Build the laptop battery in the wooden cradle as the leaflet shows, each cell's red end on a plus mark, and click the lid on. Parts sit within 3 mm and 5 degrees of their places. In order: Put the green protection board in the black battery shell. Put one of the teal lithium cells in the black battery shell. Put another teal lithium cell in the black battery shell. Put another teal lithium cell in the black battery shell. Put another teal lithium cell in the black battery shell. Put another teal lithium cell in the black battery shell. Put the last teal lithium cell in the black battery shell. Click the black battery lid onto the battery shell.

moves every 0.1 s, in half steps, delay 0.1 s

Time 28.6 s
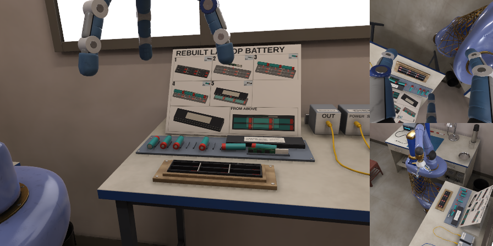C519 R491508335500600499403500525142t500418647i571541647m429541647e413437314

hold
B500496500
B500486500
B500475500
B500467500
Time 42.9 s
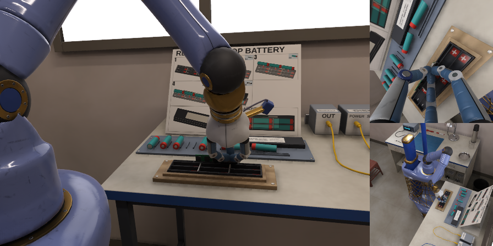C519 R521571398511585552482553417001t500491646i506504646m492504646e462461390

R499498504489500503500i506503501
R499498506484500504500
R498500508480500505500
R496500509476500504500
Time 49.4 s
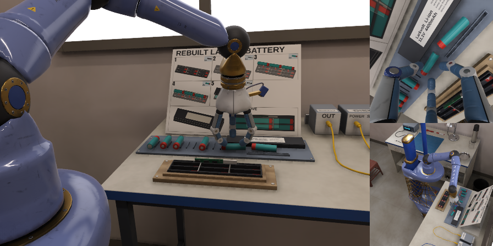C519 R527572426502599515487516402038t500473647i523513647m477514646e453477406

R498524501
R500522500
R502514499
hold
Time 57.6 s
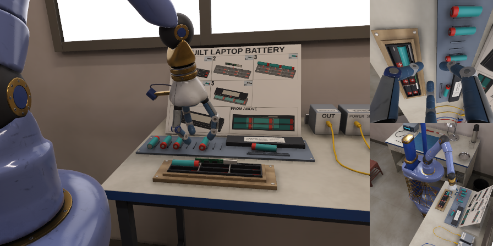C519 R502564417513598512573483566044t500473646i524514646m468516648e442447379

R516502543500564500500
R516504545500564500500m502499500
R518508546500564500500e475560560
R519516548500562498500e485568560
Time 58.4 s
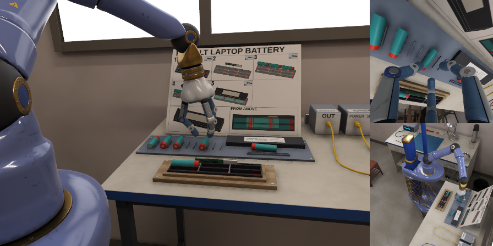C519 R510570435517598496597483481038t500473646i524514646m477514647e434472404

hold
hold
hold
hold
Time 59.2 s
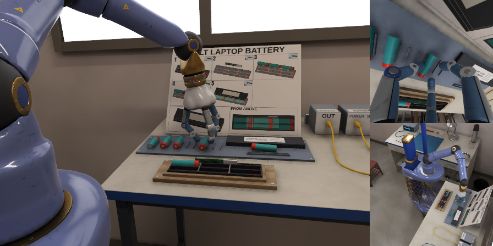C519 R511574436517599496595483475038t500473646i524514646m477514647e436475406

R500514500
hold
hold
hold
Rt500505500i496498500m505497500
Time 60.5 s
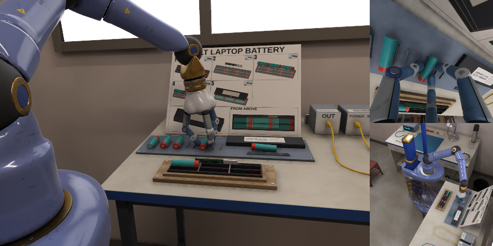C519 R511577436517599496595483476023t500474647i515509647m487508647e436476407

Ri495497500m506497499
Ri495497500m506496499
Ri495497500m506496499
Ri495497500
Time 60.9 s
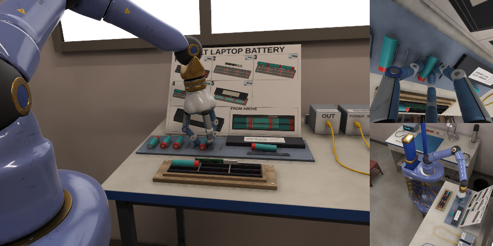C519 R511577436517599496595483476015t500473647i510506647m493505647e436476407

Rt500502499i498499499m502498499
Rt500506498i494496496m507495496
Rt500511496i489494492m512493492
Rt500513495i486492490m515491489
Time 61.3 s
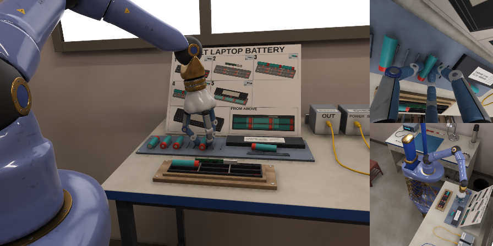C519 R511577436517599496595483476012t500473647i507504647m494504648e436476407

Ri487493491m514491490
hold
hold
R500484500
R500466498500498500500
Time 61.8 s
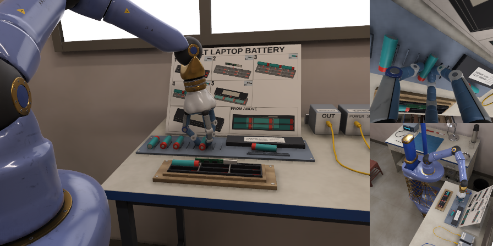C519 R511577436517599496595483476009t500475646i506503646m495503647e436476407

R501452488499482498500
R500448473499464498500
R502458459501450496500
R504476451501444496500
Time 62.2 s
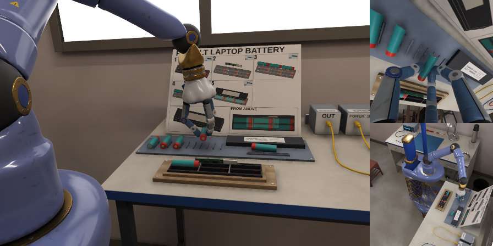C519 R511567433518598498598482489009t500475646i506503646m495503647e435468402

R504488451500442498500e520446451
R503494453500440498500
R503498455501440496500
R503498455501442496500
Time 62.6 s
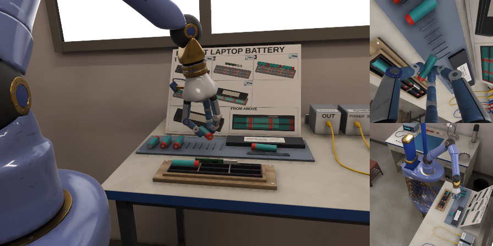C519 R511564423519598508592480533009t500475646i506503646m495503647e440455390

R503498453501440496500
R505500456500442498500
R505502454500442498500
R504506451502440499500
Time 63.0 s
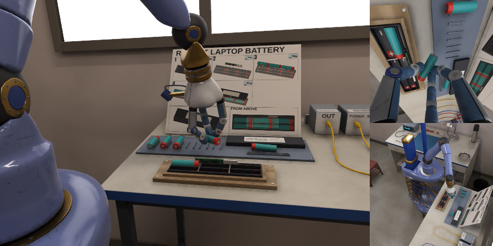C519 R512564413515597517568477570009t500475646i506503646m495503647e449447377

R504512450502442499500
R506520450502446499500
R505526464502460500500
R501526480500476500500
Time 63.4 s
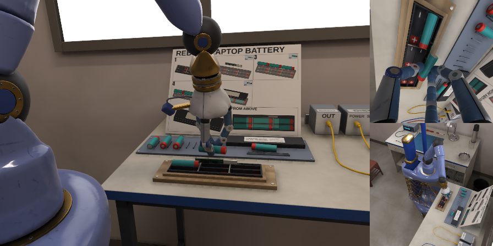C519 R513567403507597524531475592009t500475646i506503646m495503647e460444367

R500516492500488500500
hold
hold
hold
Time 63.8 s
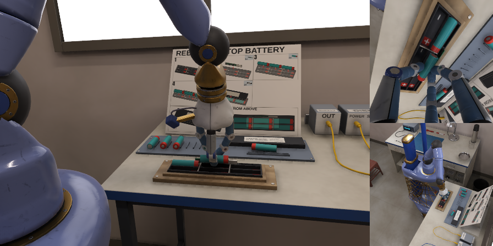C519 R513571400504597525521474594009t500475646i506503646m495503647e464445366

R502504500500504502500
R501508502500506502500
R501508502500504500500
R500506500
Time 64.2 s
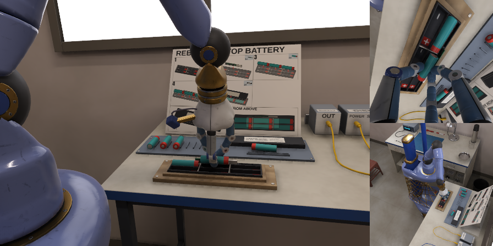C519 R513572400504597525523475594009t500475646i506503646m495503647e465446367

hold
hold
hold
R500502500t500506498i493496496m507496496
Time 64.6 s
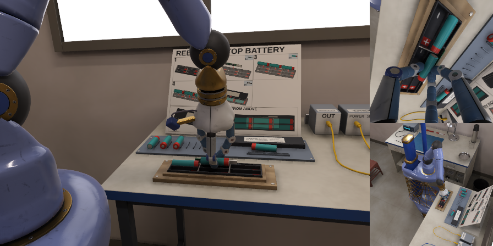C519 R513572400504597525524475594009t500475646i506503646m495503646e465446367

R500504500t500500499i499500500m501500500
R500502500t500499500i501500500m499500500
R500500502t500499500i501501500m498500500
R500496502t500498500i501501499m497501500
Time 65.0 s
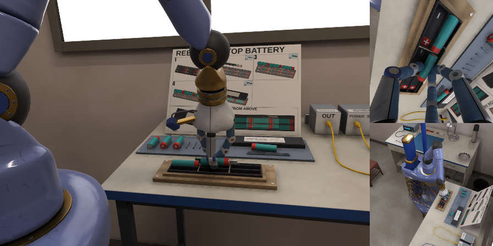C519 R513572400504597525524474594012t500473646i508504647m495504647e465446367

R500488500500502500500t500497500i502502499m497502500
R506476501500506500500t500492500i511507500m489507500
R511470507498514501500t500494500i514509501m484509500
R517472513496534501500t500498500e470500519
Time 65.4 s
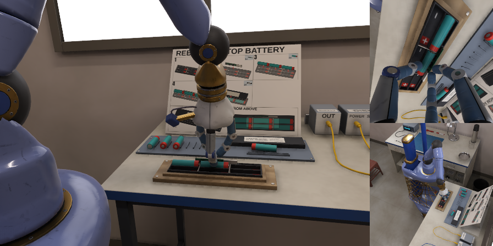C519 R513570401505597525526474593021t500469646i512506646m490506646e463445366

R525478516496552501500t500502500e469506534
R526486519495560503500t500503500
R526492519495562505500t500504500
R525494516495560503500t500504500
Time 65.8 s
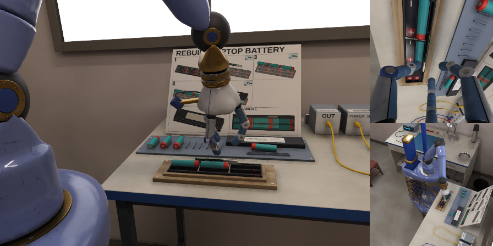C519 R519565404511598519557478579041t500468646i523513647m477514647e457446372

R523496516497560503500t500504500
R523498516497562505500
R521500515497562505500
R521500514499560504500
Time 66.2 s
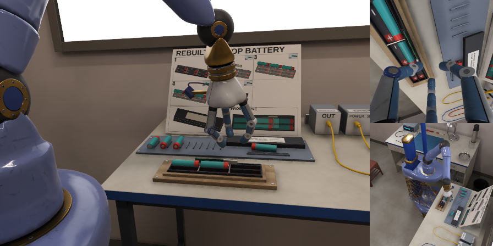C519 R524564407514599509588483545038t500472646i523513647m477514647e454452383

R521500514499560504500e492540548
R521500514499562506500e495544546
R519500513500560506500e503542538
R520500511500560506500
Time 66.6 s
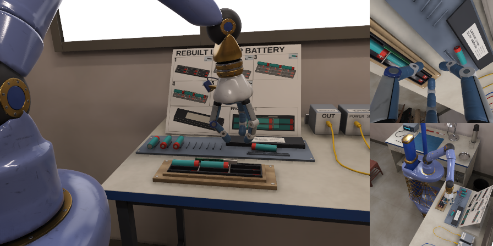C519 R529564410513599501599487500038t500473646i523513647m477514647e452460394

R520500511500560506500
R521502514503560505500
R522500512503560505500
R522500512503560505500
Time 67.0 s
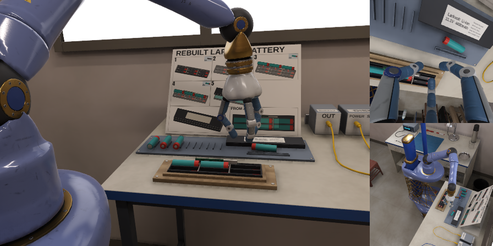C519 R533564413508600497589491455038t500473646i523513647m477514647e455469400

R520502511505560505500
R522502512505562503500
R522502512505562503500
R522504512505560503500e520530509
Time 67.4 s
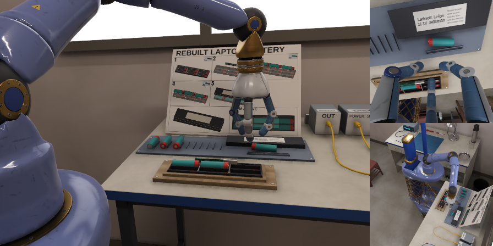C519 R538564415503600497558496419038t500473646i523513647m477514647e460476403

R522504512506560501500e520528509
R523506514506560501500e519524505
R523510514508560502500e522524503
R524516512508560500500e519526505
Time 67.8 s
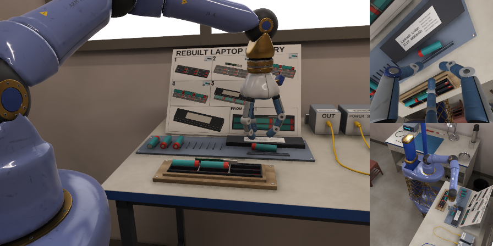C519 R543565418500600500515500401038t500473646i523513647m477514647e465482404

R522522512506558500500
R517526508504550499500
R511526507504536499500
R503518503502518499500
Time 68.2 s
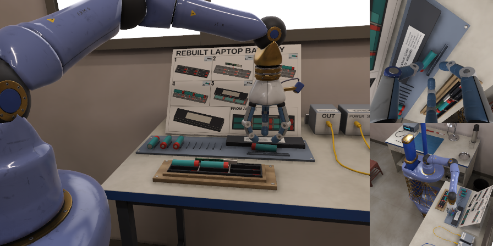C519 R548570421501600504472504404038t500473646i523513647m477514647e469488405

hold
hold
hold
R501508502
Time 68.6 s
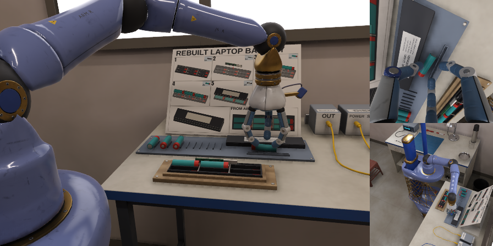C519 R548572421502600505464505407038t500473646i523513647m477514647e469489406

R501516502
R500520500
R500520500
R500514500
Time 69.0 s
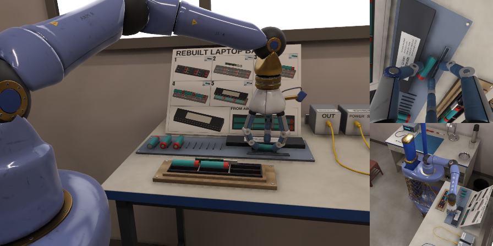C519 R548575422502600505465505407038t500473646i523513647m477514647e470490406

hold
hold
Rt500502500i498499500m502499500
Rt500504500i496498500m504498500
Rt500504500
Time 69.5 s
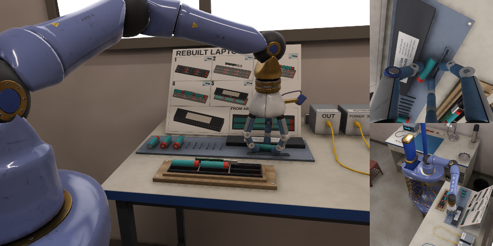C519 R548577422502600504465505407037t500473646i523513646m477513646e470491406

Rt500505500i496498500m504498500
Rt500505500i496498500m504498500
Rt500505500i496498500m503498500
Rt500499500i496498500m503498500
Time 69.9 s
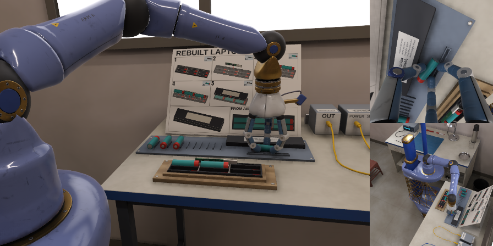C519 R548577422502600505465505407026t500479647i518511646m482511646e470491406

Ri496497500m503498500
Ri496497500m503498500
Ri496497500m503498500
Ri496497500m503498500
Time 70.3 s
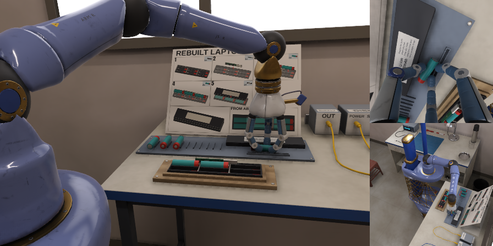C519 R548577422502600505464505407021t500478647i514509647m485509646e470491406

Ri496497500m504498500
Ri496497500m504498500
Ri496497500m504497500
Ri495497500m504497500
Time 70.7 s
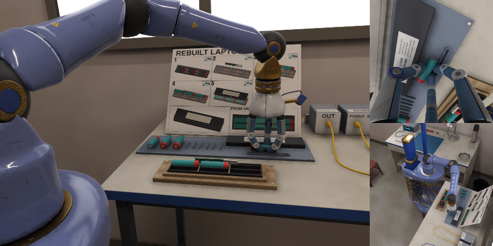C519 R548577421502600504464505407016t500477647i510507647m489507647e470491406

Ri495497500m504497500
Ri495496500m505497500
Ri496497499m505497499
Rt500505498i495496496m505497496
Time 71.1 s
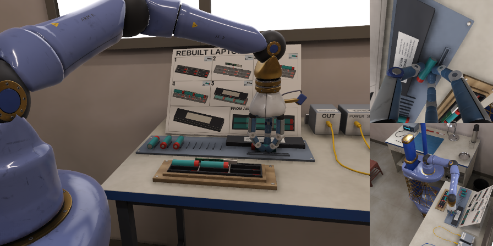C519 R548576421502600504465505407011t500476647i507505648m492505648e470491406

Rt500510497i490493493m510494493
Rt500513495i486491490m513492491
hold
hold
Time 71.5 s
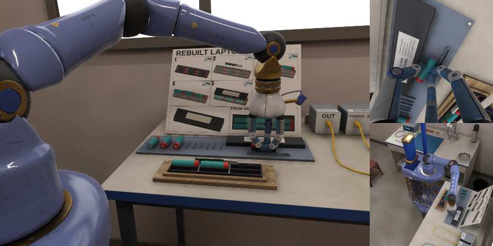C519 R548577422502600505465505407009t500477647i506504647m494504646e470491406

R500484500
R498466500500496500500
R497458497500476500500
R496458493496454501500e498480493
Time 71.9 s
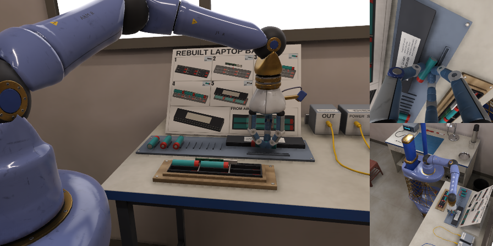C519 R548573422502600505466505406008t500478647i505504647m494504646e470489406

R492468490494444500500
R487478484496438501500
R486484482496438499500
R486488482494438499500
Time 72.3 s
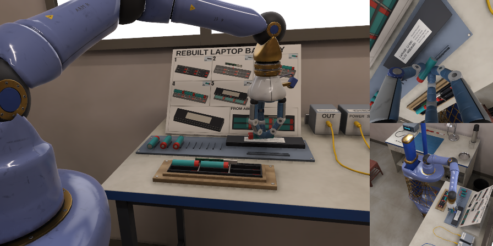C519 R546566419500600502506502400008t500478647i505504647m494504646e469484404

R485492484494438499500
R487494484497438497500e487482495
R485496484497438497500
R485496484495438497500
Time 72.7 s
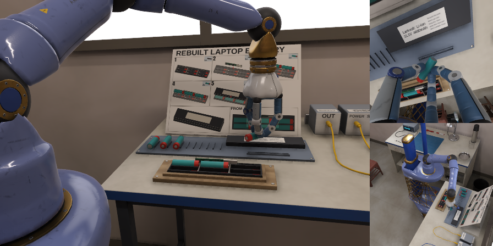C519 R543564415502600499552499415008t500478647i505504647m494504646e466478402

R486498482495438497500
R486498482497438497500
R487498484497438495500
R487498484499438496500e487472484
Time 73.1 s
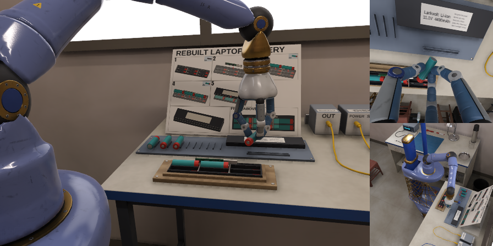C519 R540564412505600498586495449008t500478647i505504647m494504646e463472400

R485498484499438496500
R487500484499436496500
R487500484499436496500
R488500483500438494500
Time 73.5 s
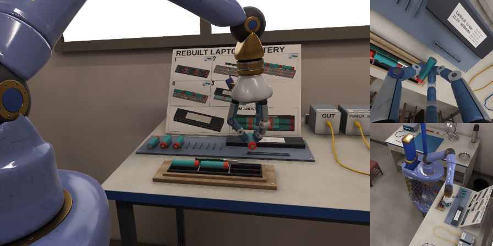C519 R537564408509600501600491495008t500478647i505504647m494504646e460465395

R486500482500438494500
R486500482501438496500
R486502482501438496500
R486502480503438497500e511474464
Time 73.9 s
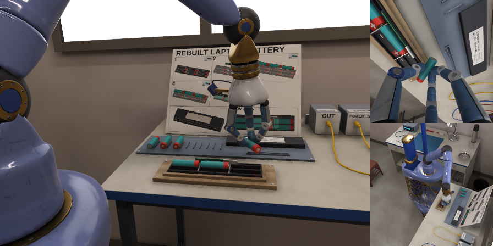C519 R534564405511599506590488542008t500478647i505504647m494504646e461457387

R486504480503438497500
R486508480503438497500
R484512480502438499500
R486514480502438499500
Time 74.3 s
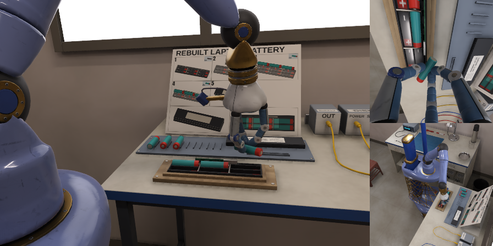C519 R531566401509599513560484579008t500478647i505504647m494504646e464452378

R489520485502446499500
R492524490502460499500
R495516495502478500500
R500504498
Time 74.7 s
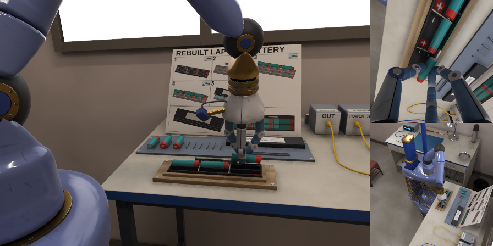C519 R528570397504598518524482595008t500478647i505504647m494504646e470451373

hold
R500500500
hold
R498502500500500498500
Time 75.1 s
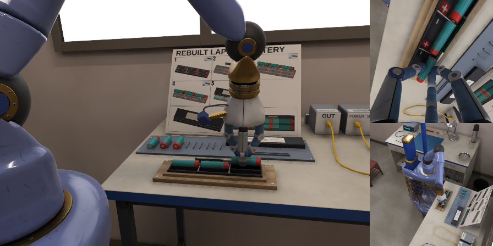C519 R528571397502598518521482596008t500478647i505504647m494504646e471451372

R497504497500498498500
R499508498
R500512500
R500510500
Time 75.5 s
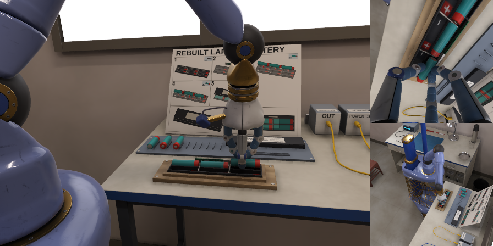C519 R528572397503598519520481596008t500478647i505504647m494504646e471451372

hold
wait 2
Rt500510496i489493492m510494493
R500500500t500505498i501499497m499500497
Rt500498499i513507500m487507500
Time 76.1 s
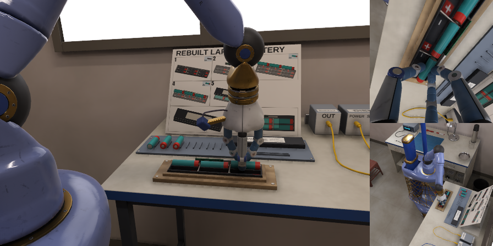C519 R528573397503598519520481596008t500478647i505504646m494504646e472452372

R500498500t500496500i517509501m483509501
R500492500t500494501i516508502
R498486501t500497501i513507502m492504501
R495478503500502500500t500499500i507503500
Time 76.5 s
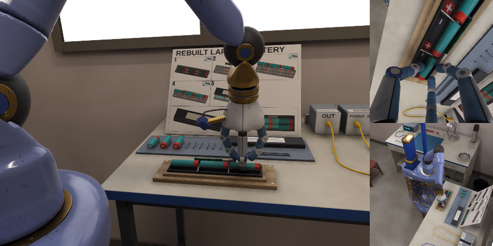C519 R528573397503598519520481596031t500474647i519511646m480512646e471452372

R491468510500506500500i501501500
R476466529500522500500i499499500
R461470548498538501500
R453482558497550503500e436496536
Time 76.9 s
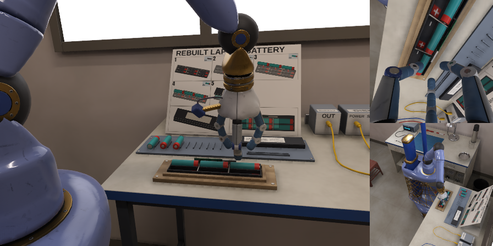C519 R525566400505598518528481594038t500473647i524514647m477513647e465448372

R452492562497558503500
R453498558495560503500
R455500555495560503500
R458500553497560503500
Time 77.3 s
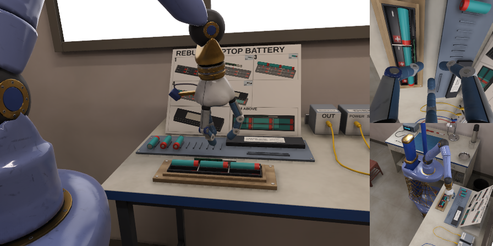C519 R515564413510599512565484575038t500473647i524513647m477513647e452449380

R458502551499560504500
R458502551499560504500
R458500553499560504500
R455504555499560504500e446542542
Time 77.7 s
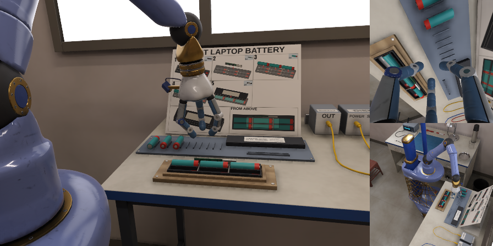C519 R506564424512599505592487538038t500473647i524513647m477513647e440455390

R453508556499560506500
R455518555499554504500
R461530550501548504500
R473534533501532502500
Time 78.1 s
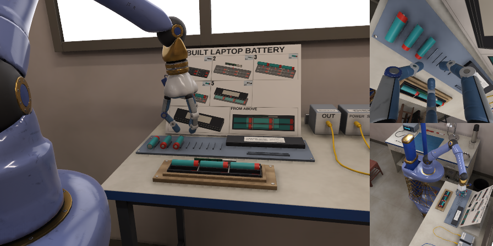C519 R496566436510599499599490495038t500473647i524513647m477513647e429464399

R488530516501516502500
R497516505502506500500
hold
hold
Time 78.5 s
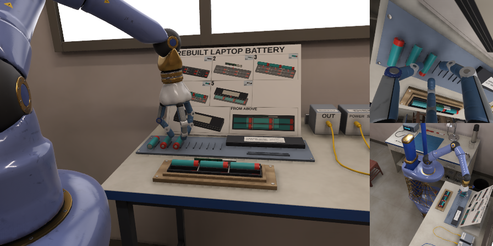C519 R492572441509600498597491478038t500473647i524513647m477513647e428470403

hold
R501508496
R501518494
R503522497
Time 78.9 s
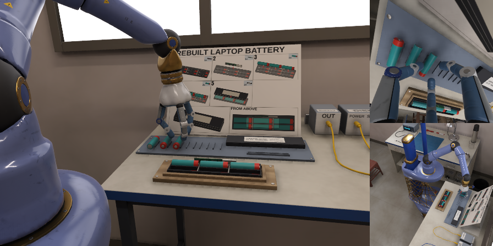C519 R492573441509600498597491478038t500473647i524513647m477513647e428470403

R500522500
R500512500
hold
hold
